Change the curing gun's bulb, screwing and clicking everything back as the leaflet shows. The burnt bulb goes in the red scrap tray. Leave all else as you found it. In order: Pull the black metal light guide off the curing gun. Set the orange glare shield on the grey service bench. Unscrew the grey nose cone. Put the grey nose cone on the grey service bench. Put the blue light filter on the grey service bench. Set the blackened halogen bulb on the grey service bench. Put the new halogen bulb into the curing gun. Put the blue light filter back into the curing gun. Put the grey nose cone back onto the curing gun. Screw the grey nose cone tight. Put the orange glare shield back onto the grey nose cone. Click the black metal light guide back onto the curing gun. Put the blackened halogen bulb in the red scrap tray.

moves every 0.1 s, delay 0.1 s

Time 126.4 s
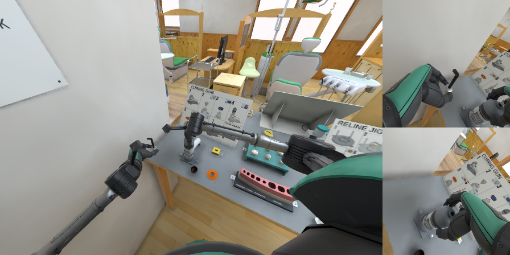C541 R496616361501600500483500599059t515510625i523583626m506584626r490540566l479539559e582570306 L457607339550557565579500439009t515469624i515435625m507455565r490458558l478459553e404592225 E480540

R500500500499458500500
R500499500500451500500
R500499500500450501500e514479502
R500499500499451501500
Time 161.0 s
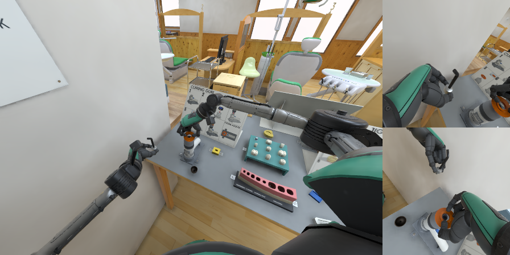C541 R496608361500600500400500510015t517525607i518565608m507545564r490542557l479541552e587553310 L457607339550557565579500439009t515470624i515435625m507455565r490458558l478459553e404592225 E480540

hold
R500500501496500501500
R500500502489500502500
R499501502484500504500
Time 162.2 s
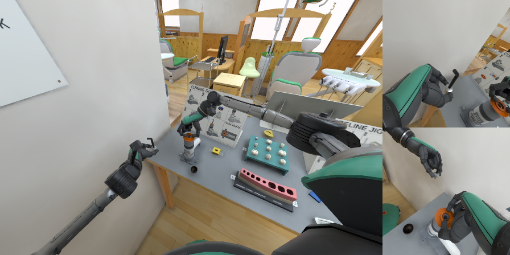C541 R495609361494597475401496510015t517525607i518565608m507545564r490542557l479541552e581556313 L457607339550557565579500439009t515470624i515435625m507455565r490458558l478459553e404592225 E480540

R500502500
R500502499
R500502499
hold
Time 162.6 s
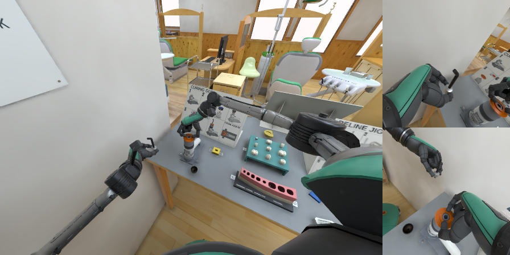C541 R495610361494597475401496510015t517524607i518564608m507545564r490542557l479541552e580557313 L457607339550557565579500439009t515470624i515435625m507455565r490458558l478459553e404592225 E480540

R500501500
hold
hold
Ri500496498
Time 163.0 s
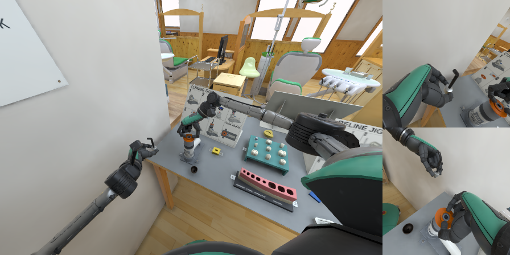C541 R495610361494597475401496510015t517524607i518564608m507545564r490542557l479541552e580557313 L457607339550557565579500439009t515470624i515435625m507455565r490458558l478459553e404592225 E480540

Rt500501500i500499500
Rt500499500i500501500
Rt500498500i500501500
Rt500497500i500502500
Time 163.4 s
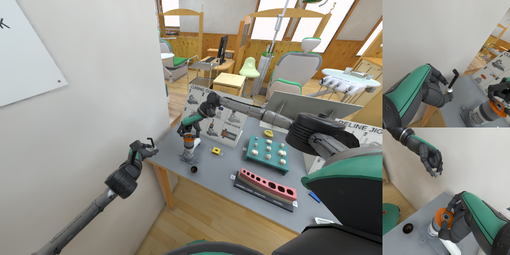C541 R495611361494597475401496510016t517524607i518565608m507545564r490542557l479541552e580557313 L457607339550557565579500439009t515470624i515435625m507455565r490458558l478459553e404592225 E480540

Rt499496500i499506500m500500502r500499501l500500501
Ri499506500r500500502
Rr500500502l500500502
Rt500499500r500500501
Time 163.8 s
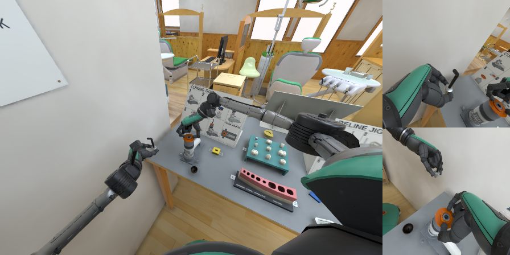C541 R495611361494597475401496510023t516520607i517571608m507545566r490542559l478541554e580557313 L457607339550557565579500439009t515470624i515435625m507455565r490458558l478459553e404592225 E480540

Rl500499501
Rm500499501
Rm500499502r500499501l501499501
Rt500502500m500499505r500498503l501500502
Rt500499500i500504500m500500506r500498503
R500497500t500498500i500505500r500498503l500500502
R501494500t500499500i500503500m500500503r500500502l500500502
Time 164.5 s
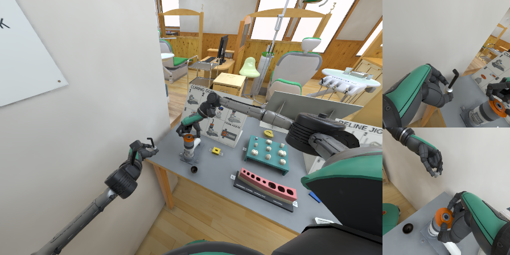C541 R495610361494597475401496510024t516520607i517573608m507543572r490540562l479540556e580557313 L457607339550557565579500439009t515470624i515435625m507455565r490458558l478459553e404592225 E480540

R501488499t499494503i499506503r500500502
R503483499501500500500t499493505i499507506m500500501l500500502
R510478497503501502500t499493505i499506506r500500502
R519476495504503503500i499503503 L502499500
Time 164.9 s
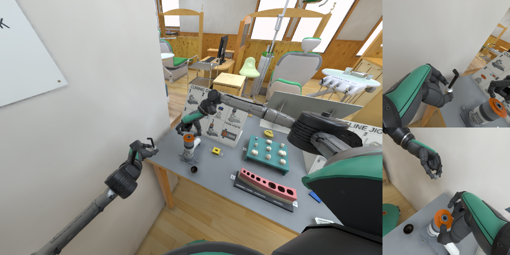C541 R496605360494597477401496510034t516513611i516581612m507544574r490539564l478540558e584555312 L457607339550557565579500439009t515470624i515435625m507455565r490458558l478459553e404592225 E480540

R531478492507505506500t500498502r500501501l501499501 L508498503500499500500
R540482489509505508500r500501501e548483469 L515496506
R548485487510506509500t500500501 L524493511500498500500
R550487487511507509500 L532491515500497500500
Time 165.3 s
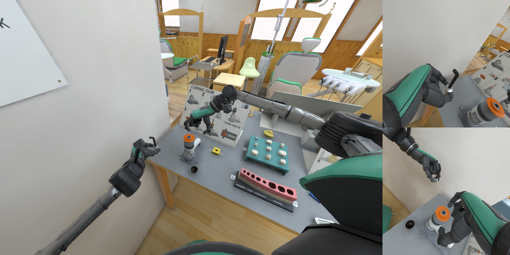C541 R509597358484598488402486515038t515511613i515583614m507544574r490540566l479539560e602548300 L461606341549557566580500440009t515470624i515435625m507455565r490458558l478459553e409594229 E480540

R546490488510506508500 L538490519500496500500t500493498i501508498e534509532
R539492490509505507500 L541489520500496500500t500494498i501507498e537505534
R528494493506504506500 L540490520500496500500e537502531
R518496496504503504500 L538492519t500493498e536499527
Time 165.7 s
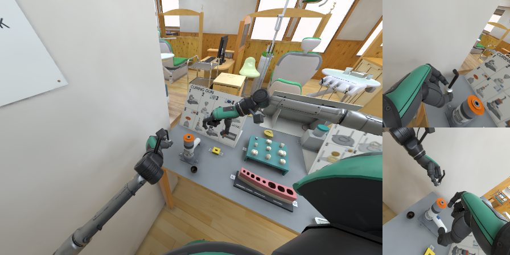C541 R527592354473596505406472521037t515511614i515583614m507544574r490540566l479539560e615537284 L477602349546557568583500444009t515470624i515435625m507455565r490458558l478459553e423597242 E480540

R508499498 L533497516500498501500i501506499e531498522
L529500514i501507499e527497518
R500499500 L524501512t501493499i501506499e521497513
L519502510i501508498e517497510
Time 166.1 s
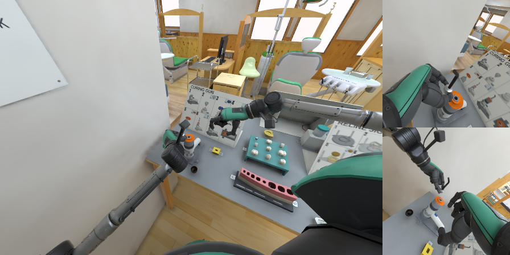C541 R530592353470595508407469522037t515511614i515583614m507544574r490540566l479539560e616535281 L490602356544558569584500446009t514470624i515435625m507455565r490458558l478459553e435595250 E480540

L513502506t501494499i501507498e511498506
L508501504e507498504
L504500502
hold
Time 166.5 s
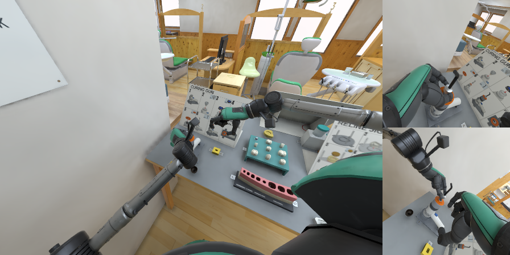C541 R530592353470595507407470522037t515511614i515583614m507544574r490540566l479539560e616535281 L495602359544558569584500446009t514470625i515436625m507455565r490458558l478459553e439595252 E480540

hold
hold
R500500500 L499501500
L499503500
L499504500
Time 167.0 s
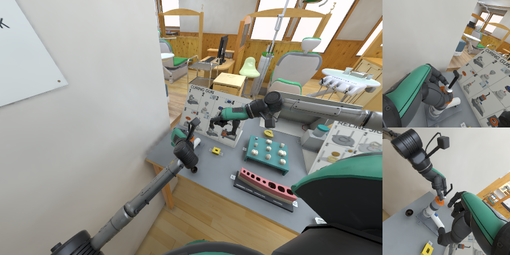C541 R530592353470595507407470522037t515511614i515583614m507544574r490540566l479539560e616536281 L495603359544558569584500446009t514470625i515436625m507455565r490458558l478459553e439595252 E480540

L499504500
L499504500
L500504500
L500504500
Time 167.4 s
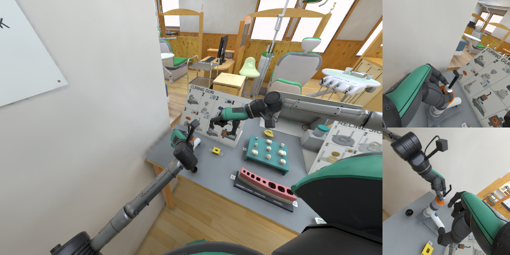C541 R530592353470595507407470522037t515511614i515583614m507544574r490540566l479539560e617536282 L495605359544557569584500446009t515470625i515436625m507455565r490458558l478459553e439595252 E480540

L500505500
hold
hold
L500500500
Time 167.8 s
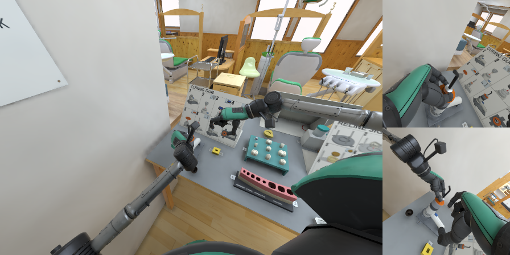C541 R530592353470595507407470522037t515511614i515583614m507544574r490540566l479539560e616536281 L495606359544558569584500446009t515470625i515436625m507455565r490458558l478459553e439595251 E480540

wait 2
L500501500t502488497i502510497m500500501
L500502500t502482494i502516495
L500504499t502481494i502517495m500500499r500499499l500499499
L500505499
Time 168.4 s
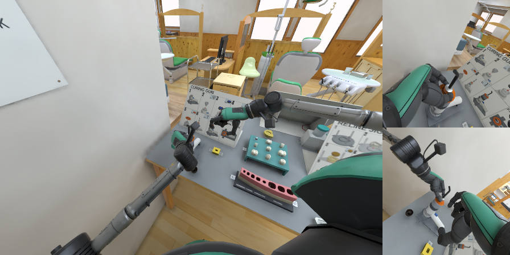C541 R530592353470595507407470522037t515511614i515583614m507544574r490540566l479539560e616536281 L495607359544557569584500446008t515469624i515436625m507455565r490458558l478459552e439596251 E480540

L500508500i503518494m500500498r500499498
L500511500t502481493i504520493l500500499
L500512500t501477491i504523491
L500512500499500500500t500473489i504526489
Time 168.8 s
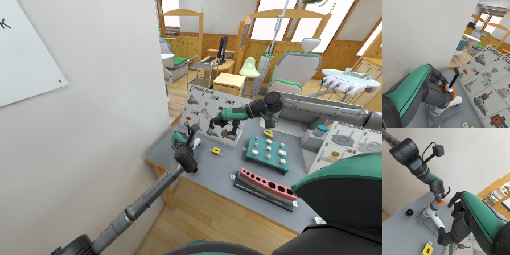C541 R530592353470595508407470522037t515511614i515583614m507544574r490540566l479539560e617536282 L495608359544556570584501446008t519468624i517436625m507455563r490457556l478458551e439596251 E480540

L500507501t499470487i504530486
L500503501t501466485i505533485
L500498501t501463482i504536482
L500496501e498498504
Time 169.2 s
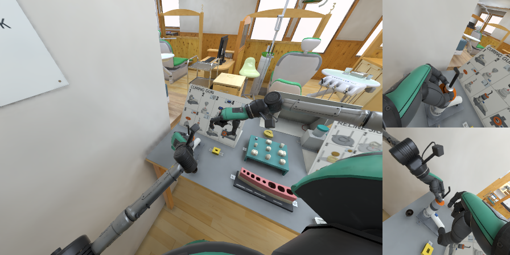C541 R530592353470595507407470522037t515511614i515583614m507544574r490540566l479539560e616536282 L495608359544557569584501446007t518468624i516436625m507455563r490457556l478458551e439596250 E480540

L500497500i506535482
Lt503466484i505533484m500499499
Lt503473489i504526489r499499499l500499499
L500499500t502481494i502518494m500499498
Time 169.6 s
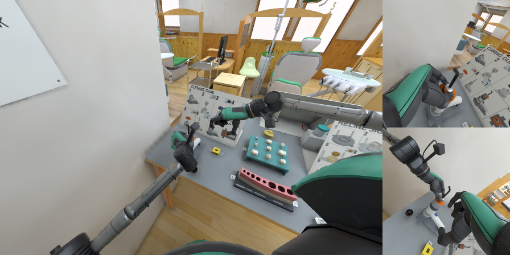C541 R530591353470595507407470522037t515511614i515583614m507544574r490540566l479539560e617536281 L495607359544557569584500446008t516468624i516436625m507455562r490457556l478458551e438595251 E480540

Lt501483494i502517494m500500499
hold
Lt501482494m500500501l501501501
L500501500
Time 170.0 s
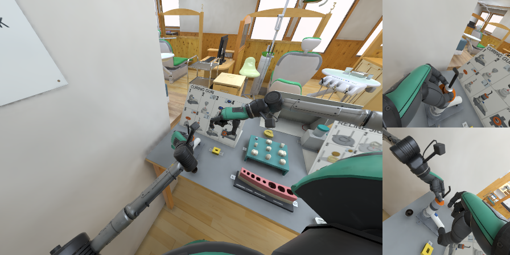C541 R530591353470595507407470522037t515511614i515583614m507544574r490540566l479539560e617536281 L495607359544557569584500446008t517469624i515436625m507455562r489456555l478458550e438595251 E480540

Lt500491498i501509498
Lt500499500i500500501m500500499l500499499
Lt500501500i500499500m500500499
Lt500501500i500499500
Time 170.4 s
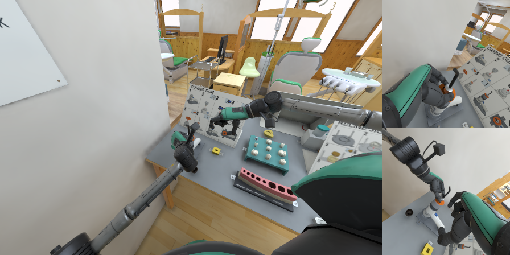C541 R530591353470595507407470522037t515511614i515583614m507544574r490540566l479539560e617536281 L495607359544557569584500446011t516470625i515434626m507455561r489456555l478457550e438595251 E480540

Lt500502499i500498499
Lt500503500i500497500m500500501r500500501l500500501
Lt500507500i500494500m500501505r500502503l500500503
Lt499506500i500496500m500501506r501504505l500502503
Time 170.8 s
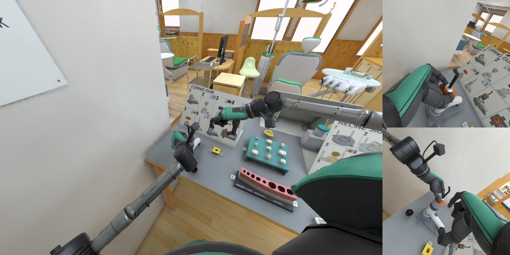C541 R530592353470595507407470522037t515511614i515583614m507544574r490540566l479539560e616536281 L495607359544557569584500446016t516474624i515431625m507455563r490457556l477457551e438595251 E480540

Lt499504500i500498500m500503508r500501504l501502504
Lm500501507r500501506l501503506
L500499500m499500506l501501504
L500497500m500500502r500501505l500500503
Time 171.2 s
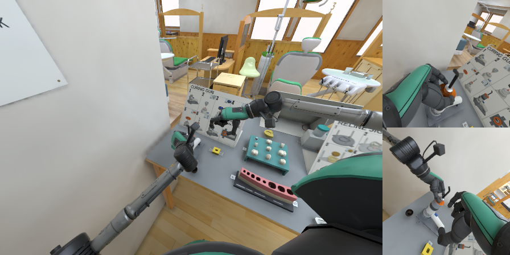C541 R530591353470595507407470522037t515511614i515583614m507544574r490540566l479539560e617536281 L495607359544557569584500446020t515478624i515429625m507457572r490459563l478460557e438595251 E480540

Lt500495500i500505500m500500503r500501503l501501503
Lm500500502
Lt500495500i500505500r500500501
Lt499496500i500505500
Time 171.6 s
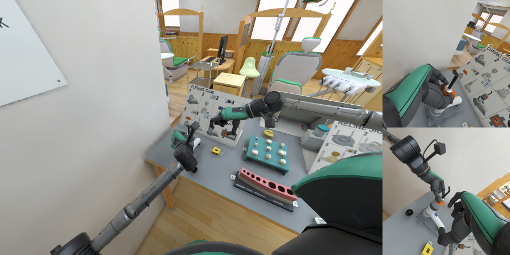C541 R530591353470595507407470522037t515511614i515583614m507544574r490540566l479539560e616536281 L495606359544557569584500446013t516473624i515433625m506457574r490460566l479461560e438595251 E480540

Lt499496500i500505500
Lt500496500i501506500
Lt501494498i501507498
Lt502480493i503521492m500500497r500500498l500499498
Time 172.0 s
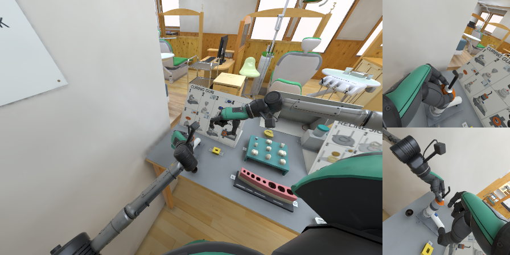C541 R530591353470595507407470522037t515511614i515583614m507544574r490540566l479539560e617536281 L495606359544557569584500446010t515471625i515436626m506457574r490460566l479461560e439595251 E480540

Lt504467486i506533484r500500497l501500497
L500499499t504463483i507536481m500500497
L500499499i507536481m500500497r500500497l501499497
Li507536481m500500497r500500497l501500497
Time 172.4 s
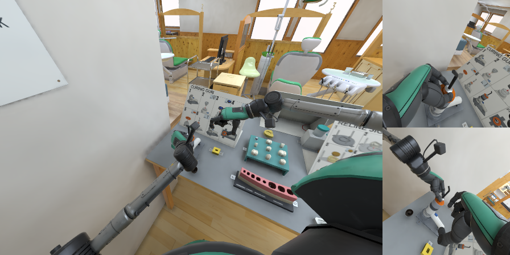C541 R530592353470595507407470522037t515511614i515583614m507544574r490540566l479539560e617536281 L495606359544557569584500446007t515469624i516437625m506457571r490460563l479461557e438595251 E480540

Lt505464483m500500497
Lm500500497r500500497l500500498
hold
L500500500m500500497r500499497l500499498
L500502500
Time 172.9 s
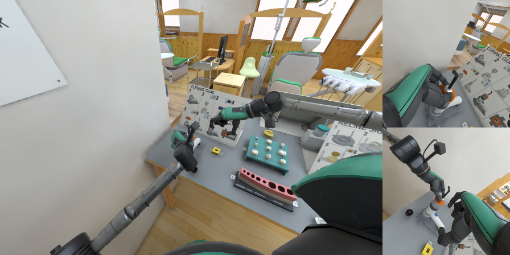C541 R530592353470595507407470522037t515511614i515583614m507544574r490540566l479539560e617536281 L495606359544557569584500446007t515469624i516437625m507456567r490460559l479460554e438595251 E480540

L500504500m500500497r500499498l500499498
L500508500
L499511500
L500514500m500499499r500499499l500499499
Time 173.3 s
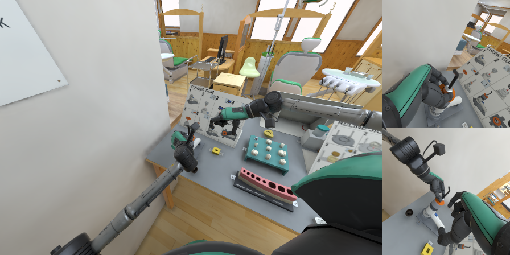C541 R530591353470595507407470522037t515511614i515583614m507544574r490540566l479539560e617536282 L495607359544556570584500446007t517469624i516437625m507456564r490459557l479459552e439596251 E480540

L500515500
hold
L500510501m500499499r499499499
L500504501
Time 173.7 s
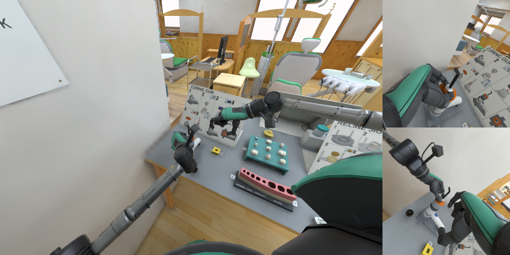C541 R530591353470595508407470522037t515511614i515583614m507544574r490540566l479539560e617536282 L495608359544556570584501446007t519468624i517437625m507455563r490458556l478458551e439596251 E480540

L500499501
L500496501
L500495500
hold
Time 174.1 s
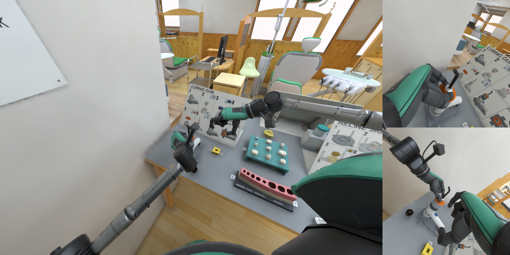C541 R530592353470595507407470522037t515511614i515583614m507544574r490540566l479539560e616536281 L495607359544557569584500446008t516469624i516437625m507455562r490458556l478458551e439596251 E480540

hold
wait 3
L500495499t506464483r500499500
L499494499
hold
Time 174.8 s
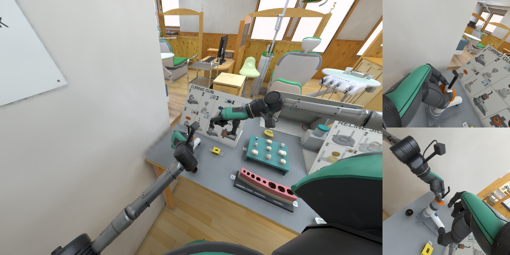C541 R530592353470595507407470522037t515511614i515583614m507544574r490540566l479539560e616535281 L495607359544558569584500446008t515469624i515437625m507455562r490457556l478458551e439596251 E480540

hold
hold
L500499499500500500500
hold
hold
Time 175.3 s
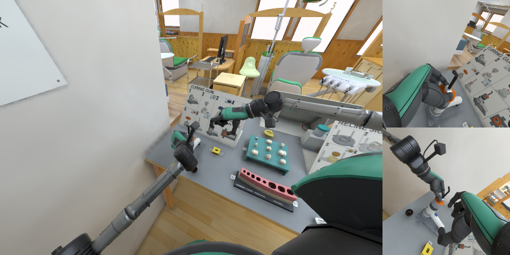C541 R530591353470595507407470522037t515511614i515583614m507544574r490540566l479539560e617535281 L495607359544558569584500446008t515469624i515437625m507455562r490457556l478458551e439596251 E480540

hold
L500499499
Lt507463482
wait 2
L500499500
Lt504478492i504521492
Lt500498500i500502500
Lt500501500i500499500
Lt500501500i499499500
Lt501501499i500498499
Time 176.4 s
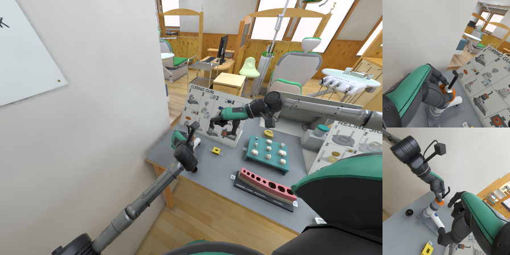C541 R530591353470595507407470522037t515511614i515583614m507544574r490540566l479539560e617536281 L495606359544558569584500446011t515471624i515436626m507455562r490457556l478458551e439596251 E480540

Lt501502500i500498500
Lt500507500i500494500m500500502r500501502l500501501
Lt500506500i500495500m500501506r500501504l501502506
Lt500504500i500498500r500503505l500501504
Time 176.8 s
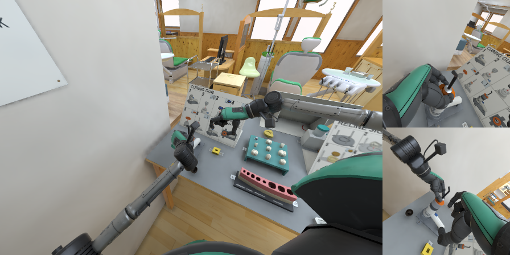C541 R530592353470595507407470522037t515511614i515583614m507544574r490540566l479539560e617536281 L495606359544558569584500446017t516475624i515431626m507455563r490458557l478459551e439596251 E480540

Lm500500506r500501506l500501503
Lt500499500m500500506r500500504l501502503
Lm500500502r500499503l501502503
Lm500500502r500500502
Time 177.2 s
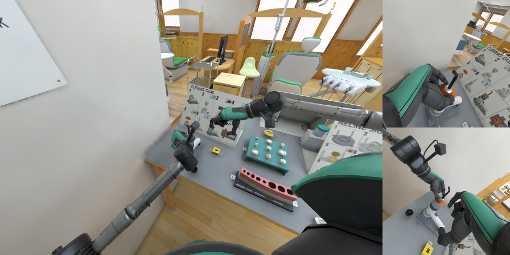C541 R530592353470595507407470522037t515511614i515583614m507544574r490540566l479539560e617536281 L495607359544558569584500446019t516477624i515430626m507456570r490459563l478461556e439596251 E480540

Lm500500502
Lr500501501l500499501
Lt499500500r500501501
Lm499501501l500499501
L500501500r500500501
L500502500501500500500
hold
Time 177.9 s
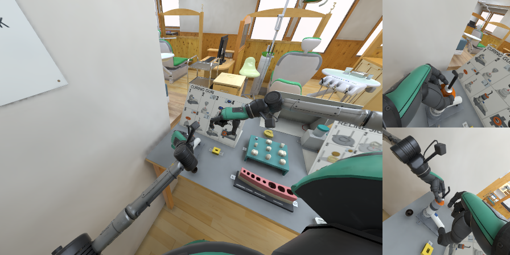C541 R530592353470595507407470522037t515511614i515583614m507544574r490540566l479539560e616536281 L495607359544558569584500446018t515476624i515430626m506457574r490460566l478461559e439596251 E480540

hold
hold
R499500500499502501500t500498504i500503505 L498496497t500506501i499494500
R499500500497504501500 L496492494t500510501i499489500
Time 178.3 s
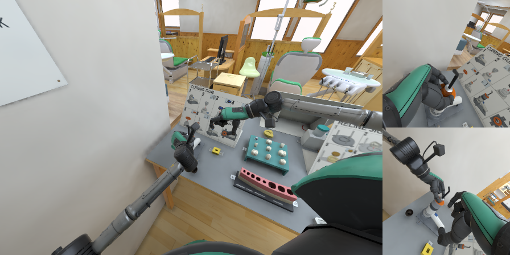C541 R530592353470595507408469523038t515511614i515583615m507544574r490540566l479539560e617535281 L495607359544557569584500446019t515477624i515430626m506457574r490460566l478461559e439596250 E480540

R499500499495506502500t500498503 L492490488t500510500i500490500
R499499499493509503500t500498502 L489488483
R498500498490512504500t500499501 L484485476
R497500498489514505500 L481480473e479504485
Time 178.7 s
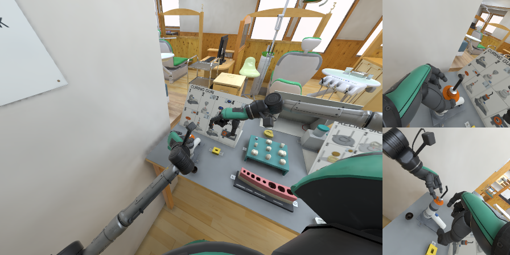C541 R530592353467594501413469537042t515508618i515586619m507544574r490540566l479539560e617535280 L490602352544557569584501446033t515487624i515420626m506457574r490460566l478461559e434598246 E480540

R495500497489514505500 L478472474500499499500e479501488
R493500496489515505500 L477465478e482498494
R489501493488515505500 L477458485499498500500e488496501
R484504490488515505500 L478453491500497500500e492493509
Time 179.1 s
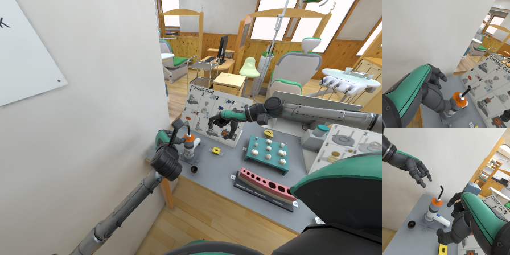C541 R527592351459591494425471559042t515508618i515586619m507544574r490540566l479539560e618534279 L481588343543557570585500448034t515487624i515420626m506457574r490460566l478461559e427598243 E480540

R481511488489515505500 L478449495500497500500e494489517
R481520488489515505500 L478449497500497500500e487481524
R483529490488514505500 L481454497499497500500e487480524
R486536491488514505500 L483461498500497500500e493483520
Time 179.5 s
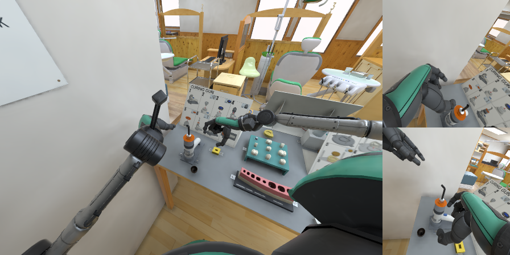C541 R519599346451586488441477578042t515508618i515586619m507544574r490540566l479539560e617536281 L472568341540557572587500451034t515487624i515420626m506457574r490460566l478461559e422591251 E480540

R489542493489515505500 L488472499e498490513
R490543493489515505500 L492481499500499500500e500493509
R491540494490514505500 L497490499
R492538494490513504500e494528502
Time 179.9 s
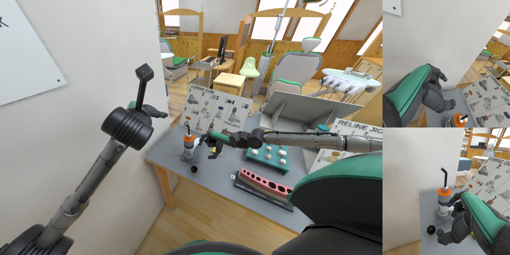C541 R514616343443581485459487590042t515508618i515586619m507544574r490540566l479539560e614544284 L469559340539557572588500453034t515487624i515420626m506457574r490460566l478461559e422588255 E480540

R492536495491512504500e494534497
R493534496491512503500e493538492
R494528498493510503500e494531492
R496520498495507502500e495522493
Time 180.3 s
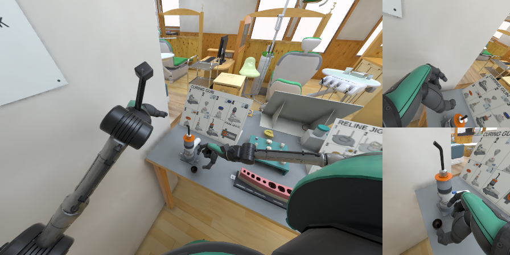C541 R511630340436575485475498597042t515508618i515586619m507544574r490540566l479539560e612558282 L469559341539557572588500453034t515487624i515420626m506457574r490460566l478461559e422588255 E480540

R498511499498504501500
R499505500499502500500
hold
R500499500
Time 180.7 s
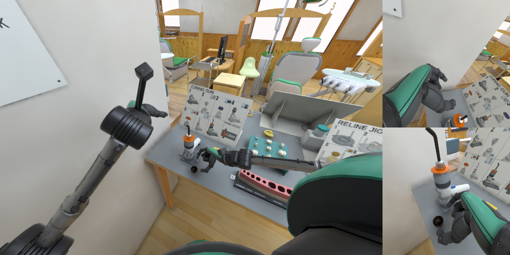C541 R510634340435574485478500598042t515508618i515586619m507544574r490540566l479539560e611562281 L469560341539557572588500453034t515487624i515420626m506457574r490460566l478461559e422588255 E480540

hold
Rt500499500i500501500
Rt500495503i500506504
Rt502489505i500513505
Rt500485505i500515504
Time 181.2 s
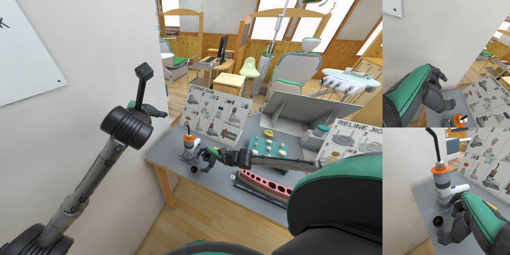C541 R510633340435574485478500598047t515505620i515590621m507544574r490540566l479539560e611561281 L469560341539557572588500453034t515487624i515420626m506457574r490460566l478461559e422588255 E480540

Rt499486502i500512501
Rt500491500i501507500
Rt500495500
Rt500498500
